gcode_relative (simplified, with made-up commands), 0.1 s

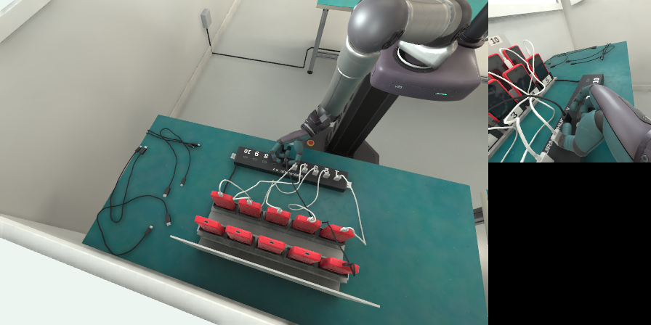R 428 -318 43, 83 4 -56, 8 -99 6, 14, tips 18 27 107, 17 67 108, 7 43 71, -10 41 63, -21 39 57. Base. Camera 792 -313 754, -42 -18 -89, -29 96 -6

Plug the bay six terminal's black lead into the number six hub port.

G91 G1 X1.8 Y0.3 Z6.1 A1.0 B0.5 C-2.6 S13.3
M100 (middle) 0.8 -0.8 0.9
M100 (ring) 0.0 0.2 3.8
M100 (little) 0.5 -0.8 1.2
